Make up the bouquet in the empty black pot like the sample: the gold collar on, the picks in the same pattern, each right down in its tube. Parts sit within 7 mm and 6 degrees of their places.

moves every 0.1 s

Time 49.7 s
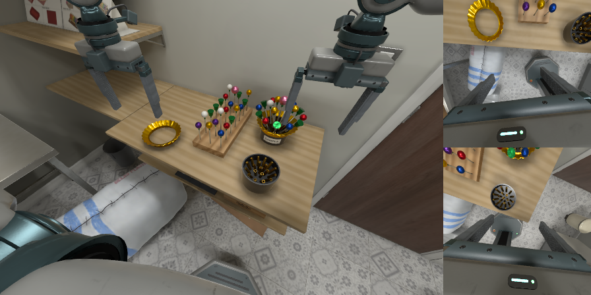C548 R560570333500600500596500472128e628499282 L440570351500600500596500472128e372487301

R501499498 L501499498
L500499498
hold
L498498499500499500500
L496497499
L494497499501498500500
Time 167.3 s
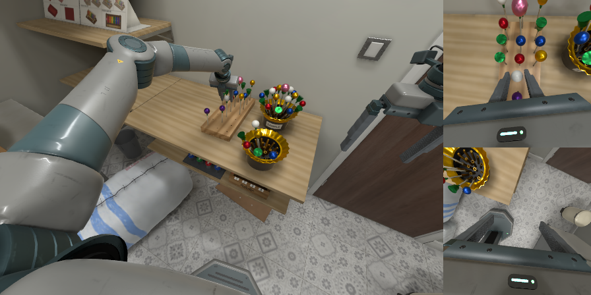C548 R599581319500600500596500471128e653514253 L509622450513589544596500472038e444539359

hold
L499499499500500500497
hold
L499498499500500500497
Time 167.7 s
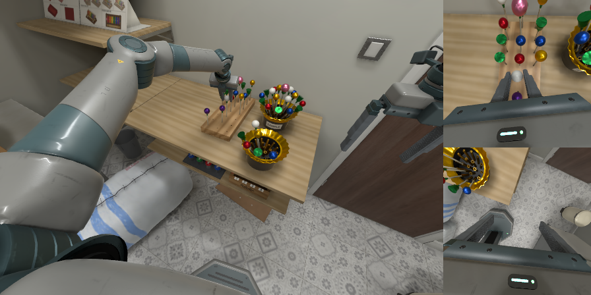C548 R599581320500600500596500471128e653514253 L509622450513589544596500472031e444539359

hold
L499498499500500500497
hold
hold
hold
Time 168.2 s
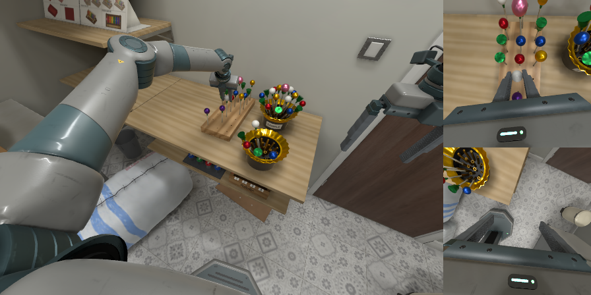C548 R599581320500600500596500471128e653514253 L509622450513589543596500472030e444539359

L499484498
L499467498
L503448497
L509441493501501500500e504472495
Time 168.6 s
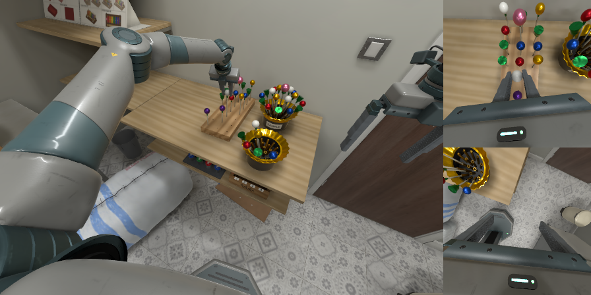C548 R599581319500600500596500471128e653514253 L510611450513589544596500472030e443535359

L523446484502502500500e510470494
L537456473503503500500e515471494
L547469463503504500500e519474494
L550477457504504501500
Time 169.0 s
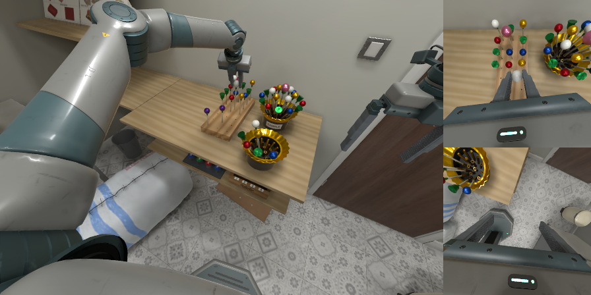C548 R599581320500600500596500471128e653514253 L522597441514588546595501468030e446524357

L548483452504505501500
L545486448505505501500
L541489444505506500500e515477492
L538491441505506500500
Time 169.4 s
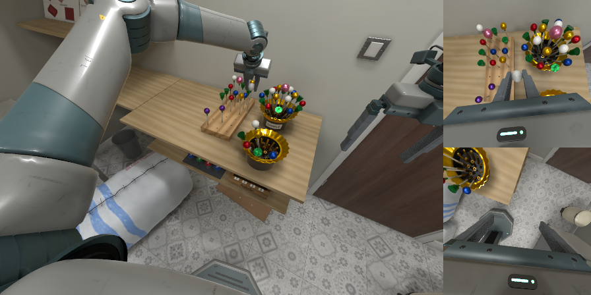C548 R599581320500600500596500471128e653514253 L537593424516585550593504463030e450516354

L534493438505506500500
L530495436505506500500
L526497434505506501500e515479489
L521498433505506501500e516480489
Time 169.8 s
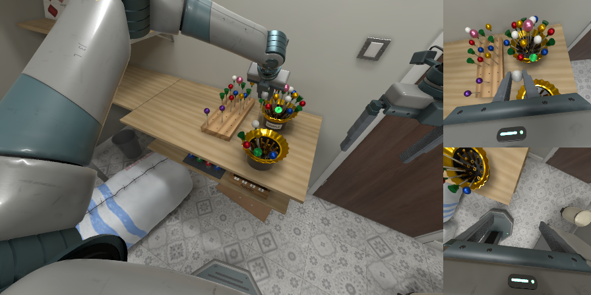C548 R599582320500600500596500471128e653514253 L547591403519581555590507457030e455508351

L516501431504505501500e517481489
L512502430504505500500e516483489
L507504430504505500500
L503505430504505500500
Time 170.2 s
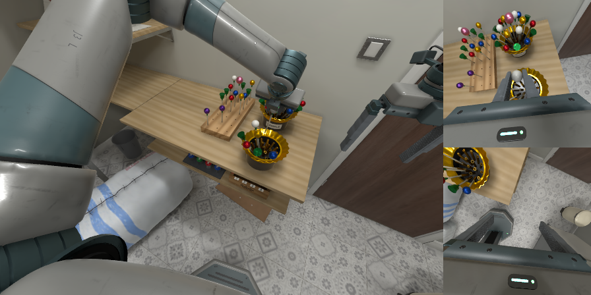C548 R599581320500600500596500471128e653514254 L551592380522578558587510452030e460501347

L498508434503504501500
L496510441502503501500e518495494
L494515457501502501500e516501497
L495518473501501500500e514506500
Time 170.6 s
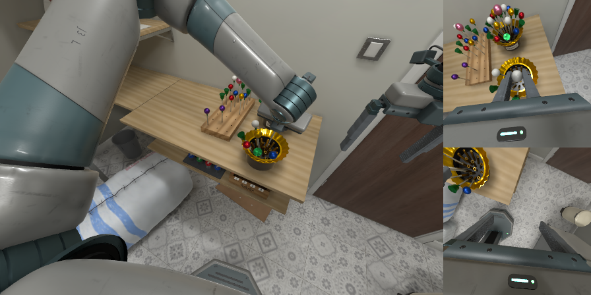C548 R599581320500600500596500471128e653514254 L551596362524577560585512450030e465498344

L495515487
hold
hold
hold
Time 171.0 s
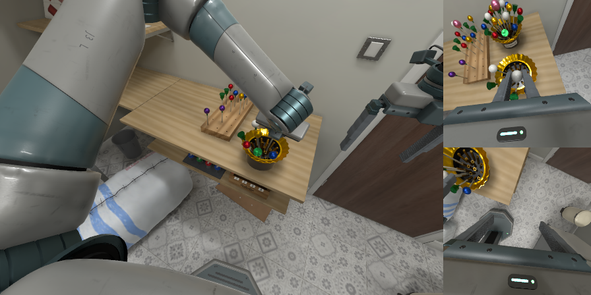C548 R599581320500600500596500471128e653514254 L550599360524577560586512450030e467500344

hold
hold
L499502500
L498506501
L498510502
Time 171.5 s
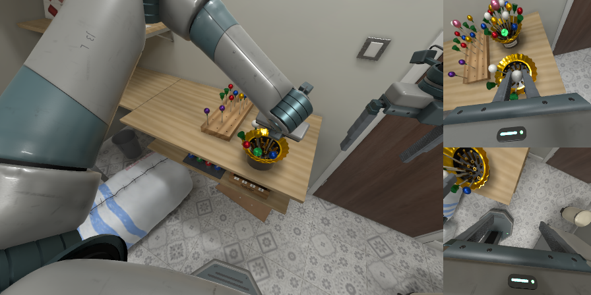C548 R599581320500600500596500471128e653514254 L550600360524577560585512450030e468501345

L498514503
L498519504
L498523505
L499523506e505519508
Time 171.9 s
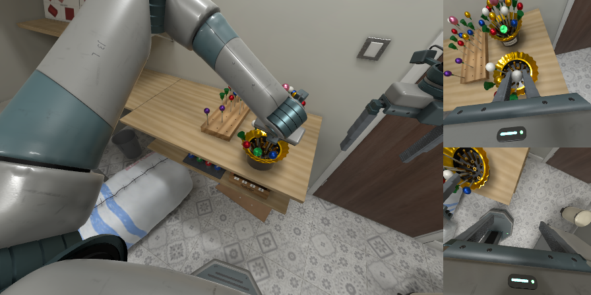C548 R599581320500600500596500471128e653514254 L550606362524577560586512450030e468505347

L499521505e505518507
L499514503e504511504
hold
hold
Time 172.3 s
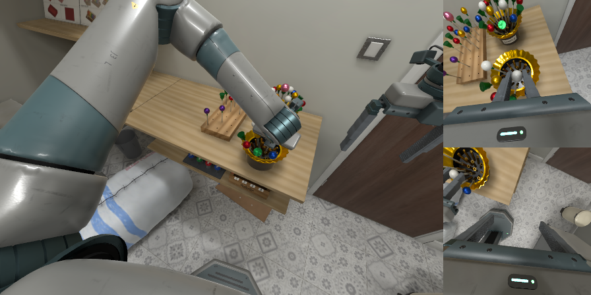C548 R599581320500600500596500471128e653514254 L550611363524577560585512450030e470510349

L498500499
hold
hold
L498500500500500500510
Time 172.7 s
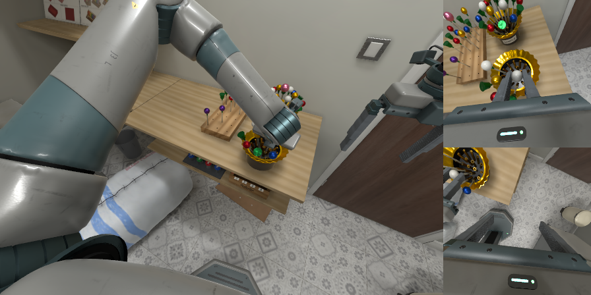C548 R599581320500600500596500471128e653514254 L550611363524576560585512450030e470510349

hold
hold
hold
L496490492
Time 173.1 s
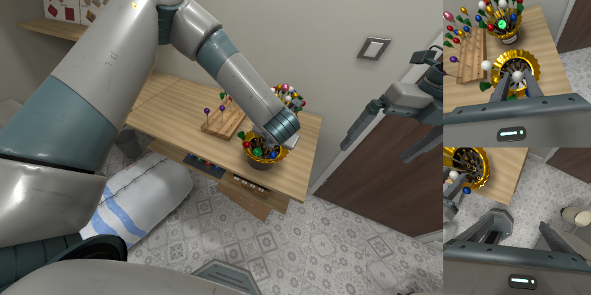C548 R599581320500600500596500471128e653514254 L550612363524577560585512450040e470510349

L490475481
L478462477499498500500e481469490
L463457483498496500500e466464490
L451461497497494499500e450468492
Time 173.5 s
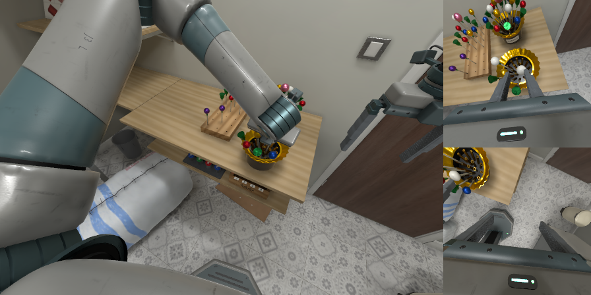C548 R599581320500600500596500471128e653514254 L542600358523577559587512452040e464501346

L443469512496492499500e438477496
L439477523495491499500e432487498
L438483530495490500500e431493498
L438488533495490500500e433498497
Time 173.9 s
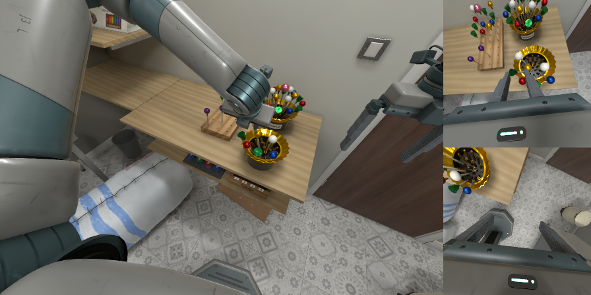C548 R599581320500600500596500471128e653514254 L523593365518580557591508460040e443495345

L439491535495489499500e436502495
L440492536495489499500e438505493
L440494537495488499500e442508492
L442495538494488499500e443519495
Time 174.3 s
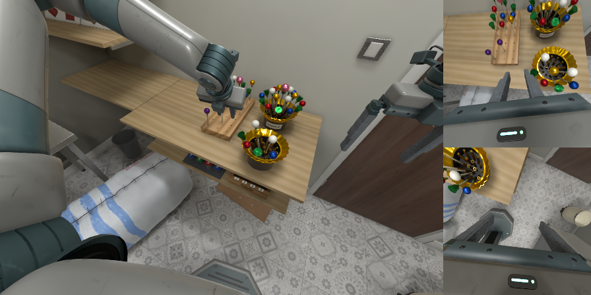C548 R599581320500600500596500471128e653514254 L503591378512583554596505471040e421496343

L442497539494487499500e445526497
L442498540494487499500
L442499540494487499500
L442499540494487499500e462524494
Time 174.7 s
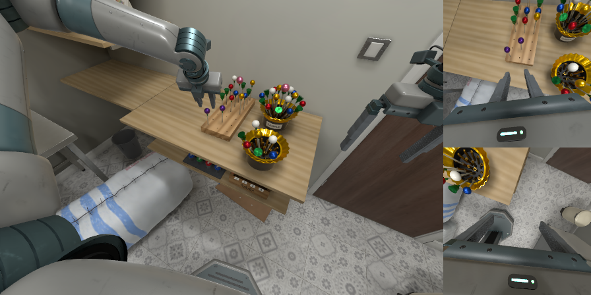C548 R600581320500600500596500471128e654514253 L485590391506587549599502485040e404504341

L443499540495487499500e466528496
L444500541495487499500e471525496
L444501541495488500500
L445501542495488499500
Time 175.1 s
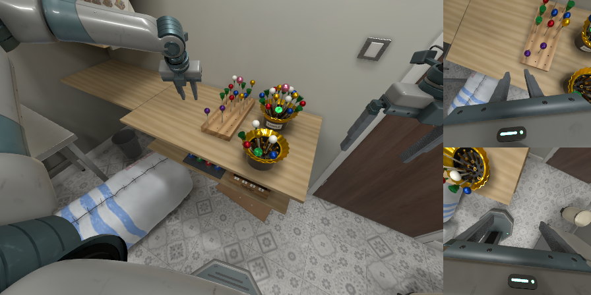C548 R600581320500600500596500471128e654514254 L466590405500590543600500500040e392511339

L445501542495488499500
L445501542495489499500e492512500
L446501541495489500500e497510502
L446501542496490500500e501510505
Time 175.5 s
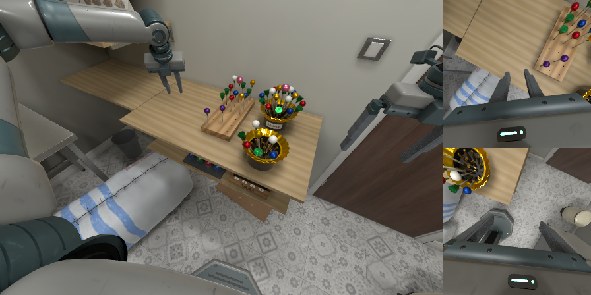C548 R600581320500600500596500471128e654514254 L448591420496593536599500513040e388516338

L447502542497491500500e504511507
L448503542497492500500e507512509
L449502541498493500500e510513511
L459502532498495500500e511511510
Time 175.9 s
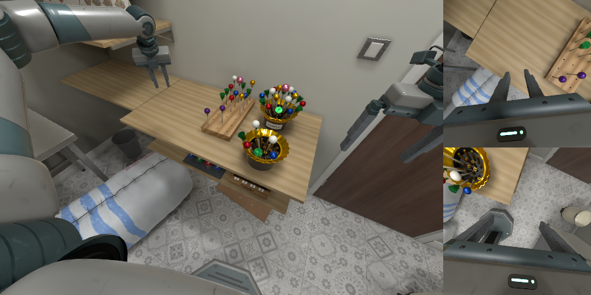C548 R600581320500600500596500471128e654514253 L431593434493595532598500522040e389520340

L475500519500497500500
hold
hold
hold
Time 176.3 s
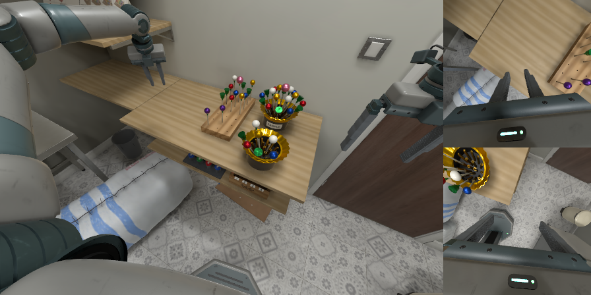C548 R600581320500600500596500471128e654514253 L426592438493595532597500523040e391521341

hold
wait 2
L501499499
L502498499
hold
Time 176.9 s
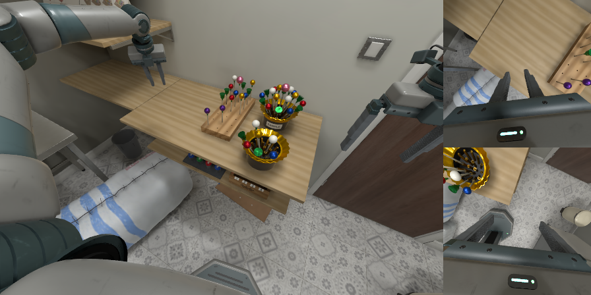C548 R600581320500600500596500471128e654514253 L427592438493594532597500523040e391521341

hold
hold
B500500499
B503501492
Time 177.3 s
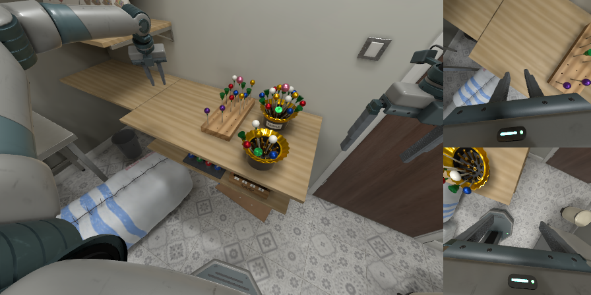C548 R600581320500600500596500471128e654514254 L427592438493594532597500523040e391521341

B508502479
B514503463
B519504448
B524504437
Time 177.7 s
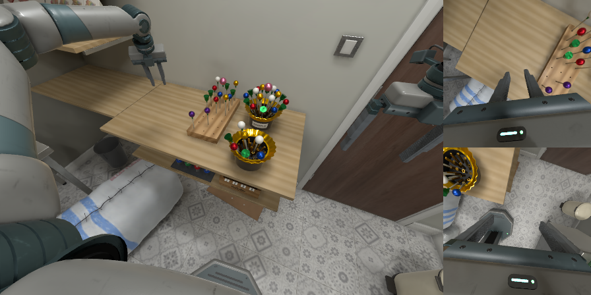C548 R600581320500600500596500471128e653514257 L427592438493594532597499523040e389521338

L502499499 B527505429
B529505425
B529505424
B527504427
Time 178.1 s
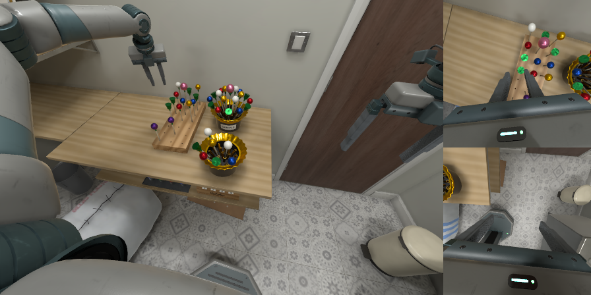C548 R600581320500600500596500471128e653514256 L427593438493595532597500523040e388521337

B524504434
B520504444
B516504456
B510502471
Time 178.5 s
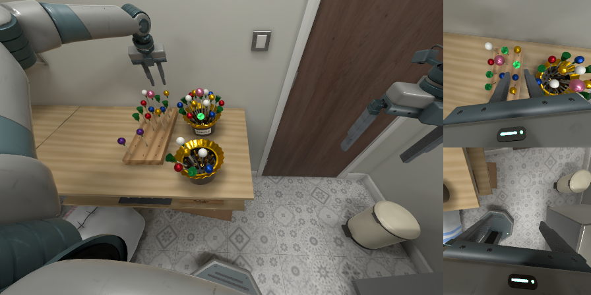C548 R599581319500600500596500471128e653514254 L427592437492595532597500523040e389521339

B505501487
hold
hold
hold
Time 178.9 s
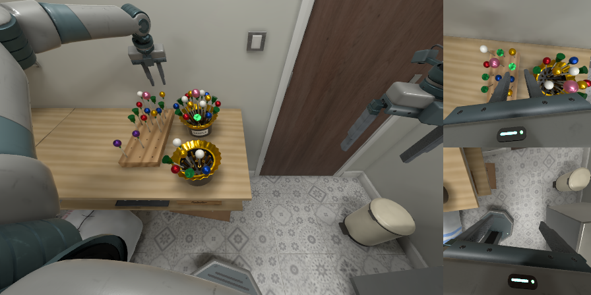C548 R599581320500600500596500471128e654514253 L427592438492594532597500523040e391521341

hold
hold
hold
hold
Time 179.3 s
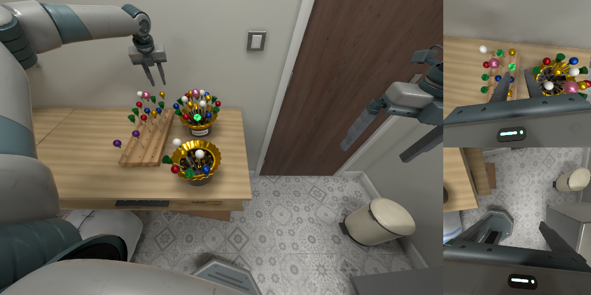C548 R599581320500600500596500471128e654514253 L427593438492594532597500523040e391521341

hold
L492502505500500500503
L485507512500500500504
L480518518
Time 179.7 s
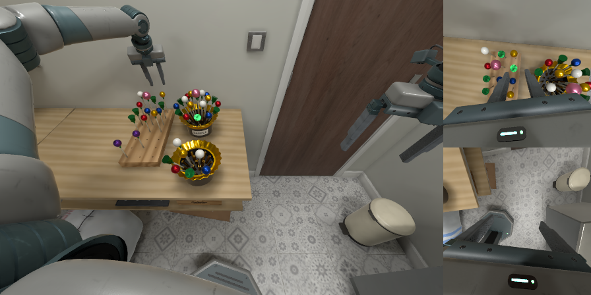C548 R600581320500600500596500471128e654514254 L424594440493595532597500523044e391522342

L479528519
L484531514
L489528508
L495518503
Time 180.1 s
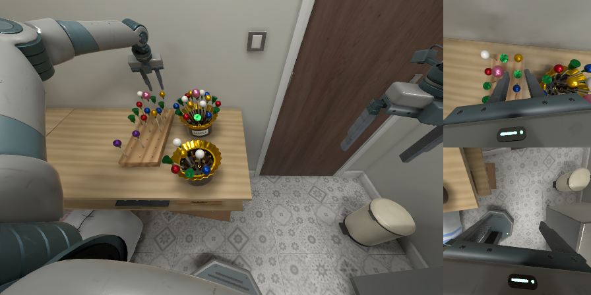C548 R600581320500600500596500471128e654514253 L419604445493595531597500523044e393528344

hold
hold
hold
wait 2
L500512498e505504504
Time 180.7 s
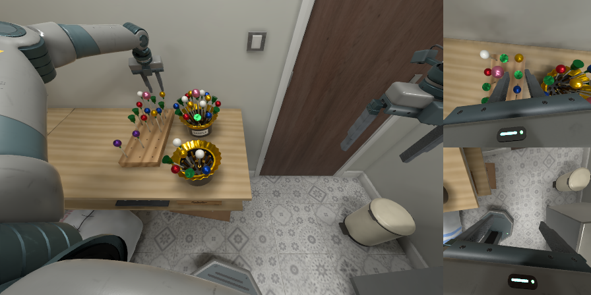C548 R600581320500600500596500471128e654514253 L419605445493595532597500523044e393530345

L500525498
L500538498
L500541499
L500538499
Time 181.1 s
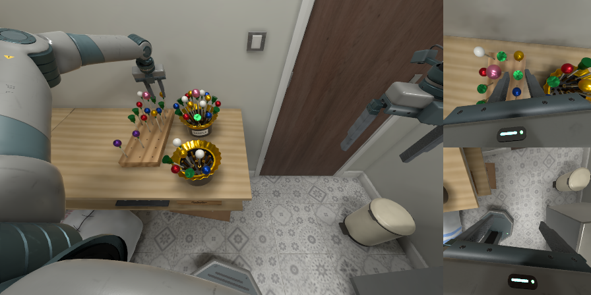C548 R600581320500600500596500471128e654514253 L419616445492595532597500523044e393534346

L500532499
L500524498
L500518498e506510505
Le505505503
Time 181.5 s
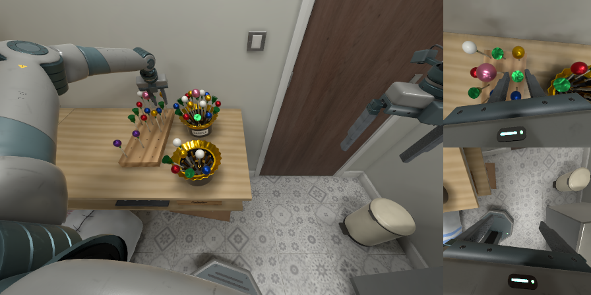C548 R599581320500600500596500471128e654514253 L419625445492595532597500523044e394539347

L500504499
hold
L500499499500500500497
L500499498500500500496
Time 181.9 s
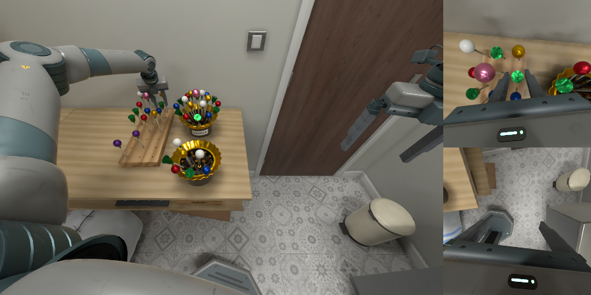C548 R600581320500600500596500471128e654514253 L419627445493595532597500523041e394539347

hold
L500498498500500500497
L500498499
L500498499500500500497
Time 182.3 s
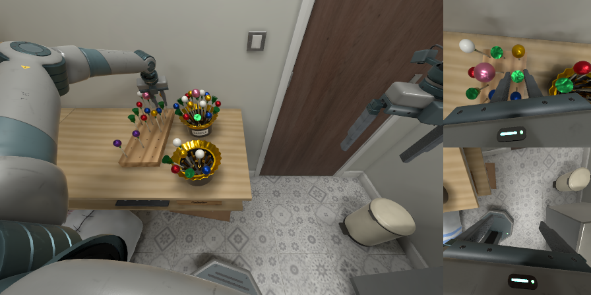C548 R600581320500600500596500471128e654514253 L419627445493595532597500523037e394539347

hold
L501499498500500500497
hold
hold
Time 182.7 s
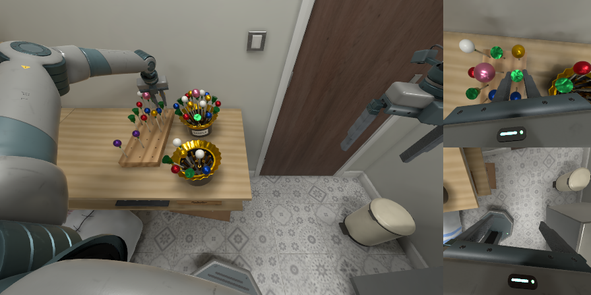C548 R600581320500600500596500471128e654514253 L419627445493595532597500523031e394539347

L500499499
hold
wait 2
L500484498
L501468498
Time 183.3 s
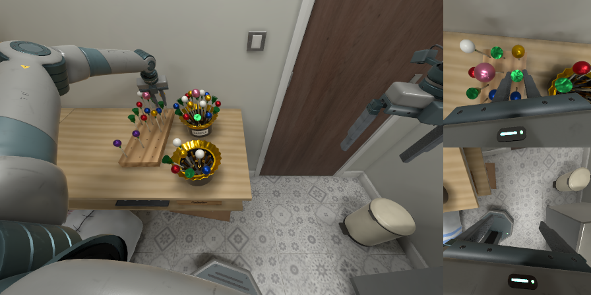C548 R600581320500600500596500471128e654514253 L419625445493595531597500523031e394539347

L502448498e501477497
L504438496500501501500e503472497
L508433493499501502500e507469498
L515433489497502503500e512468499
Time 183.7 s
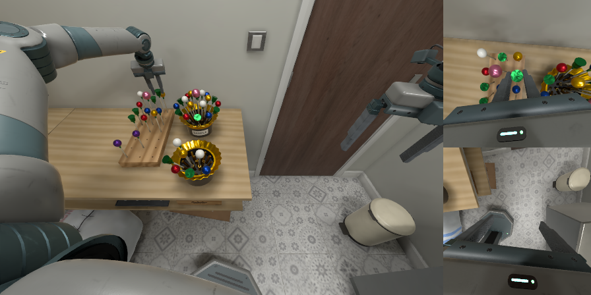C548 R600581320500600500596500471128e654514253 L421605444492595531597501522031e393530345

L523437484496502504500e516468500
L531441479496503505500e519467500
L538448473496503506500e520469500
L542454468495504506500e522470500
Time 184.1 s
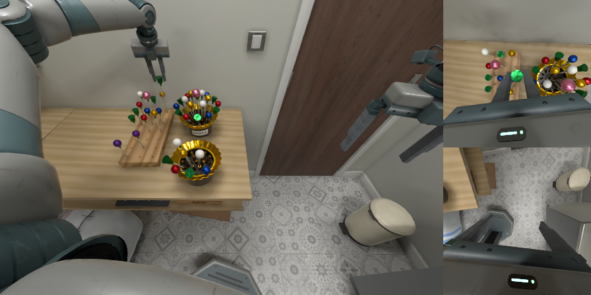C548 R600581320500600500596500471128e654514253 L431586438487595528598507519031e397519344

L546462464495504506500e524472501
L549469462494504506500
L552477460494504507500
L553483459494504507500
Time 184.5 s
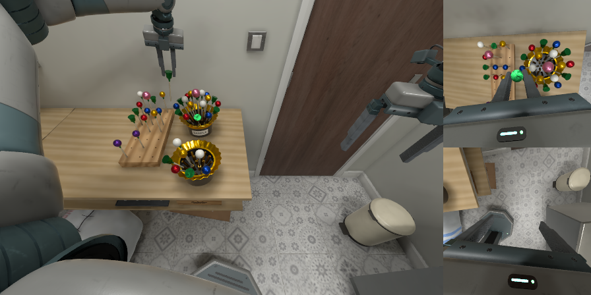C548 R599581320500600500596500471128e654514254 L447576425481596523598516514031e404509344

L554490457494504507500e534482505
L554495456494504506500e536484505
L553501456494504506500e538486506
L552507456494504507500e541492508
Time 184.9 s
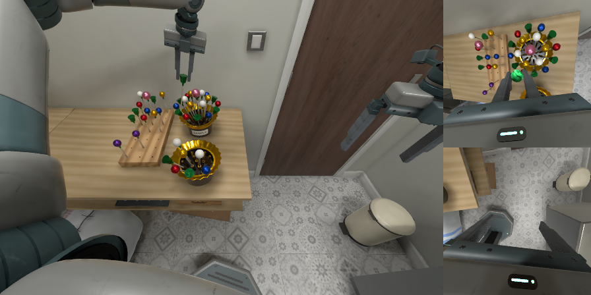C548 R599581320500600500596500471128e653514254 L465575411475595518597524508031e415503345

L552511457494504507500e542496509
L551516456494504506500e544498509
L550520457495504506500
L548524456495504506500
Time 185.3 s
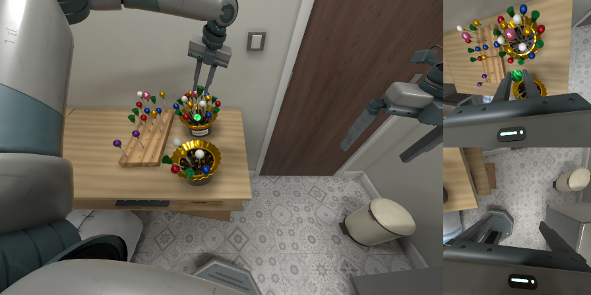C548 R599581320500600500596500471128e653514253 L482581397468594513595532502031e428501347

L545528457495504505500
L543532458495503505500e545512509
L540537458495503504500e545514508
L536541460496503504500
